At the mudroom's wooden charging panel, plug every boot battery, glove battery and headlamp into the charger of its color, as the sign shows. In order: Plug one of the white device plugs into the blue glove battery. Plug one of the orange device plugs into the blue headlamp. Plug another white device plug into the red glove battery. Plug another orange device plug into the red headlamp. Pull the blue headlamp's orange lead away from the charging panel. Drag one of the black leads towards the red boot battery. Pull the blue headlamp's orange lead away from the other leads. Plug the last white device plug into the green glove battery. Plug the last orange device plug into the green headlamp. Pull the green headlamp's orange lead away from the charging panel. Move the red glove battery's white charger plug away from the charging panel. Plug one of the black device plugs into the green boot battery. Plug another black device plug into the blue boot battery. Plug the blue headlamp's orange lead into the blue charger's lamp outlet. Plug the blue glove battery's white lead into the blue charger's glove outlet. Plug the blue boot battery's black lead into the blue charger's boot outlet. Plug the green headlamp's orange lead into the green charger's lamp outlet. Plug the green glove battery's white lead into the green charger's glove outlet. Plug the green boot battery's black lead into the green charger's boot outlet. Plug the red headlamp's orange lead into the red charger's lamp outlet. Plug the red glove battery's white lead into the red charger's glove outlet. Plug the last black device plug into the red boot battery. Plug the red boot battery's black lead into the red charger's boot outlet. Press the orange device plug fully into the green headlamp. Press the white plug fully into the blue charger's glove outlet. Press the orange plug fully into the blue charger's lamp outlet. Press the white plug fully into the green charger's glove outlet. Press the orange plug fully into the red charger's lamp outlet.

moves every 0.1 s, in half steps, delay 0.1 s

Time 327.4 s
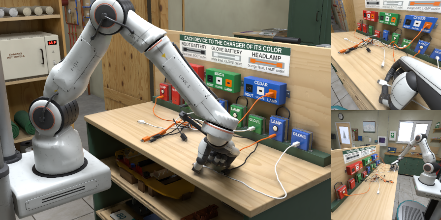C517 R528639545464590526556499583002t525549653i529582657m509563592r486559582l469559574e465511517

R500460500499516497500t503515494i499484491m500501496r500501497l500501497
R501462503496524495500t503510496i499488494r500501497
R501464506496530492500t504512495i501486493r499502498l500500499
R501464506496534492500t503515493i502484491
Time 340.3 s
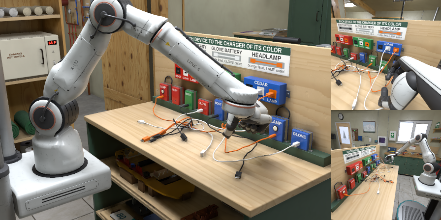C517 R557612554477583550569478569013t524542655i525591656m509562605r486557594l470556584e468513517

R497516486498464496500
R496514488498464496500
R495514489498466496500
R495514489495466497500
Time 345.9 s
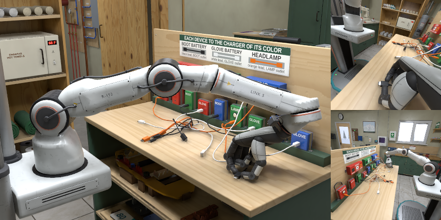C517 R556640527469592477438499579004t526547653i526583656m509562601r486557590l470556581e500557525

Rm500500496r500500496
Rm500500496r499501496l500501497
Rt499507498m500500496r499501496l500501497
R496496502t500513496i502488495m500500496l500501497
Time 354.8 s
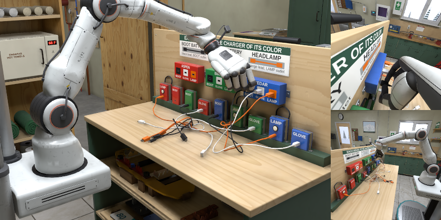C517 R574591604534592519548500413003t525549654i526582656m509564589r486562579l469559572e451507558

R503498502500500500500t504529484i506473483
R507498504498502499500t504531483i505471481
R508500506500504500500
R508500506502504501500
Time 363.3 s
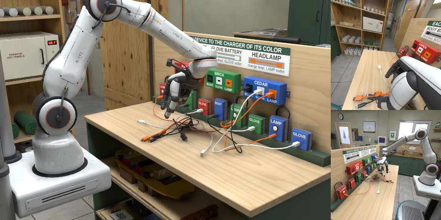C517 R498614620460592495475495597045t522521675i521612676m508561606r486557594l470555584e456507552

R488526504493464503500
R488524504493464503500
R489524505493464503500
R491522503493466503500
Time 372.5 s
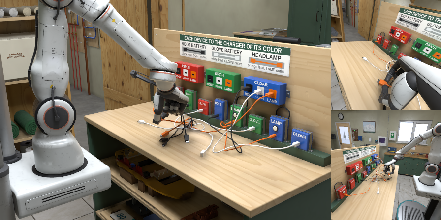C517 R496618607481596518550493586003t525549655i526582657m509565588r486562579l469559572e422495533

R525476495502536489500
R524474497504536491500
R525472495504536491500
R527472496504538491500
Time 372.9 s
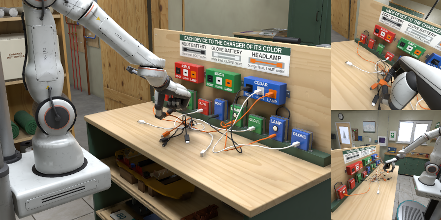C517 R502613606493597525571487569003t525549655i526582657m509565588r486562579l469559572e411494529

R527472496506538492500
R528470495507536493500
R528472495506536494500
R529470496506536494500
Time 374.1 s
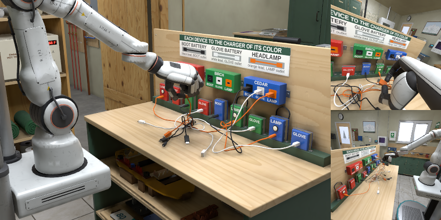C517 R523595605525591533597477492003t526549655i526582657m509565588r486562579l469559572e406495523

R530478506508534503500
R530480508508534503500
R532484510507534504500
R532486514507536504500
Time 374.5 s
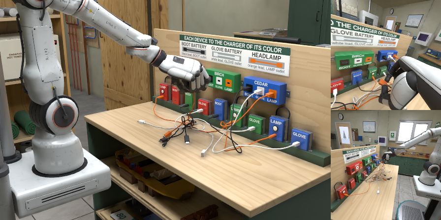C517 R530590606530590531592481466003t526549655i526582657m509565588r486562579l469559572e413494528

R532490517507536504500
R531492518507534504500
R530496520506534506500
R527498521507534507500
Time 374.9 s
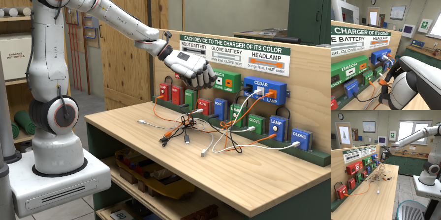C517 R537589610534590527580487442003t526549655i526582657m509565588r486562579l469559572e422495538

R526500522508534506500
R527500521508534506500
R525500520508534506500
R524502518508532506500
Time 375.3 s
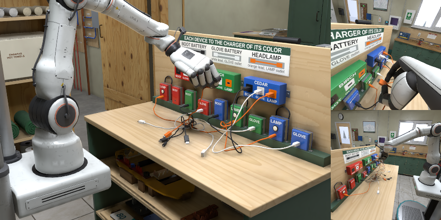C517 R543589615537590523562495422003t526549655i526582657m509565588r486562579l469559572e431498550

R524506518507526504500
R523510516505518503500
R514506507503510502500
R504500501
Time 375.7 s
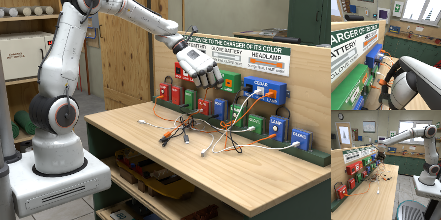C517 R547591618537591521550499413003t526549655i526582657m509565588r486562579l469559572e438502557

hold
Rt504520490i504482489
Rt503515492i503486492m500500498r499501498l500501498
Rt503511495i501490495
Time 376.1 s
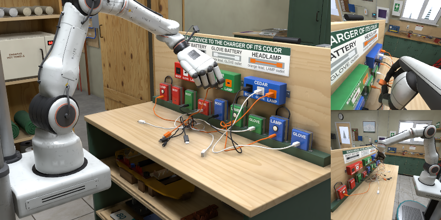C517 R547591618537590521550499413003t526549654i528582657m509565588r486562578l468560571e438502557

Rm500500499r500500499l501500500
R499496497m500500501r500500501
hold
hold
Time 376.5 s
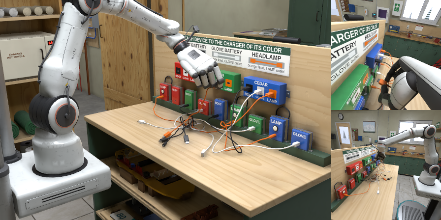C517 R547591618537590521550499413004t527548654i526582657m509565588r486562578l469560571e438502557

R501498498
R508498503500492500500
R518496510499482502500
R521496512499478502500t501512495i502489494m500499501l500500501
R520494513499480502500
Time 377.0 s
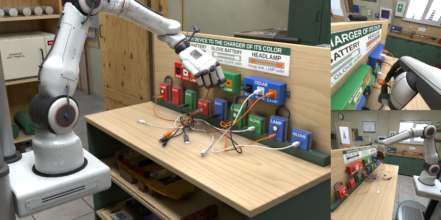C517 R550591620534591523557499418003t527548655i526582657m509565588r486562579l469560571e439502557

R512496508502488501500t502515494i503487493m500500501
Rt502514494l501500500
Rt502512495i502489494
R498496499t502511495
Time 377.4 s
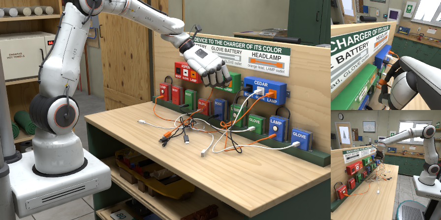C517 R552590622532591526563500422003t527549655i527582657m509564589r486562579l468560572e439502556

hold
Ri502490495
R501498498
R507498504
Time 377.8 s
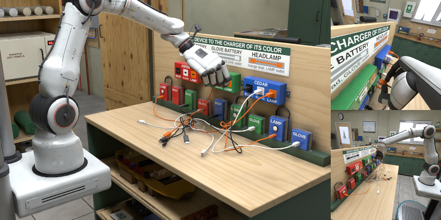C517 R552590622532591526563500422003t527548654i526582657m509564589r486562579l468560572e439502556

R515498510499500502500
R515500510
R512498508
R507498504
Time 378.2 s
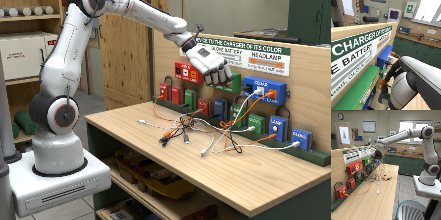C517 R555591624531592525563500422003t527548654i526582657m509564589r486562579l468560572e442503559

R503496502501502498500
R503498502503506499500
R504498505502510501500
Rt502512495i502489494
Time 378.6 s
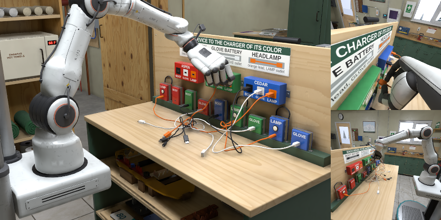C517 R556590625532591525561501420003t527548654i526582657m509564589r486562579l468560572e444505561

Rt502514494i502486493
Rt503517492i503484491
Rt503519491i503482490
Rt504525487i505477486r500499501
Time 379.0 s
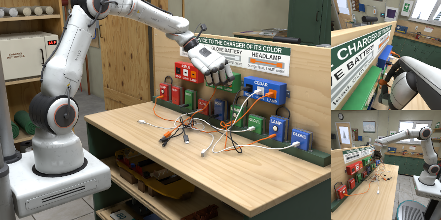C517 R556590626532591524559501419003t527549654i526582657m509564589r486562579l468560572e444505561

R504498501500504500500t504530483i506473482
R506498502500508500500t505531483i507471481
R508498503500510500500
R509500504500510500500
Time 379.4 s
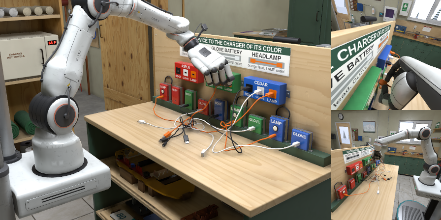C517 R556590626533591523556501417003t526549654i526582657m509564589r486561580l469560572e445506563

R511498505
R514498505500504500500
R514498505
R516500506t504531482i507470480r500501499
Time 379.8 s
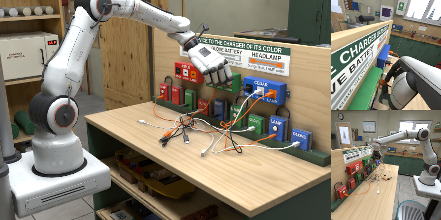C517 R557590627534591522552501414003t525549654i525582657m509564589r486561580l469560572e446507565

R514500505
R513500506
R508500506502500501500
hold
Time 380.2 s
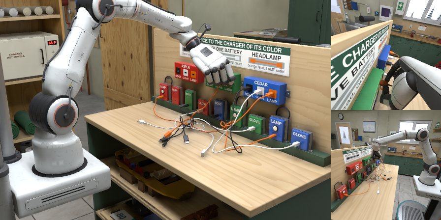C517 R559590627534591522551501414002t523550653i525583657m509564589r486562579l469560572e447508565

hold
R503498502
R500498500t505523489i505476486
R498498499t502508497i502491496
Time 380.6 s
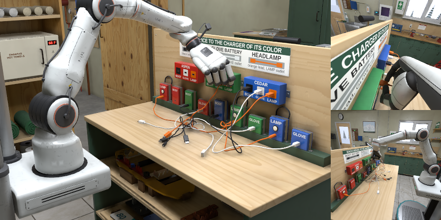C517 R558590627534591522551502414002t523550654i525583657m509564589r486562579l469560572e447508565

Rt500499500i500501500
Rt500498500
Rt500498500i500501500
Rt500498500i500501500
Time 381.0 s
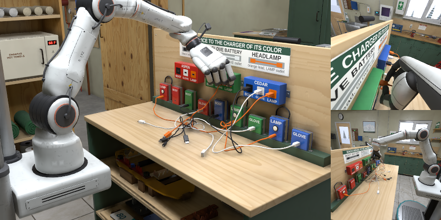C517 R558590627534591522551502414005t523548654i525585658m509564589r486562579l469560572e447508565

Rt500496500i499503500
Rt500497500i499503499
Rt500499500i499503499
Rt501501500m500499505r500499502l500499502
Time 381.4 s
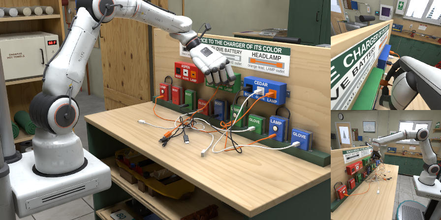C517 R558590627534591522552502414010t522545654i525588657m509564589r486562579l469560572e447508565

Rt501500501i500501500m500499508r500497509l501497507
Rt501500501m500500508r500498506l501498505
Rm500500508r500496506l501498508
Rt501500500i500499500m500500503r500497505
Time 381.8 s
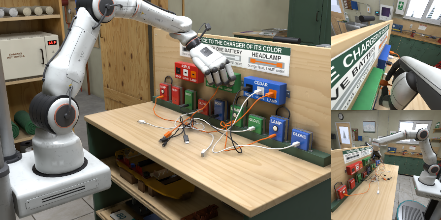C517 R558590627534591522551502414010t524545655i525589657m509563599r486558587l469557579e447508565

Rm500500503l501499505
Rm500500503r500500503
R493494496r500501502l501500502
R487488491m500500503r500501502
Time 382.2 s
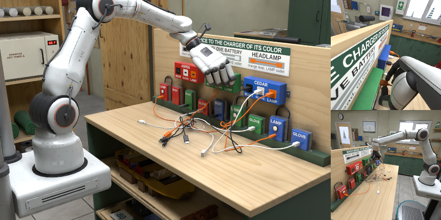C517 R558590627534591522551502414010t524545655i525589657m509563603r486556592l470556584e446507565

R478482485m500499502r500501502
R472476481t500497500i500502500m500499502
R461472472500498500500t500496500i500504499
R449476461500496500500
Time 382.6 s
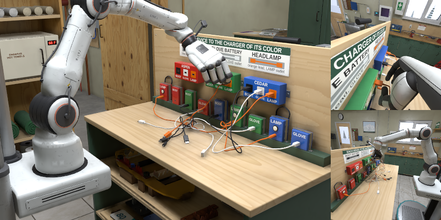C517 R552586623534591523552502415012t524542655i525591657m509562605r486557594l470556585e441503560

R439506454500492500500
R434538451498488499500
R433560450499486497500
R436562452501486498500
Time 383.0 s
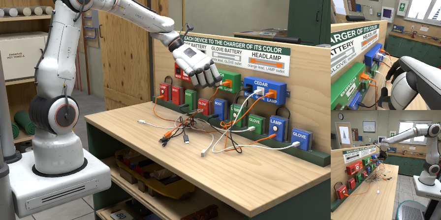C517 R539592613534591525559501419015t524541655i525593656m509562605r486557594l470556585e430497548

R436566452500486500500
R438564453500484500500
R438568453500484500500
R441570455501486498500
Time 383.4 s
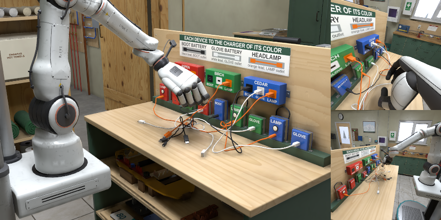C517 R525606604532590530568500427015t524541655i525593656m509562605r486557594l470556585e422495539

R449576461501486498500
R458576469500486500500
R468572476500488500500
R478558483500492500500
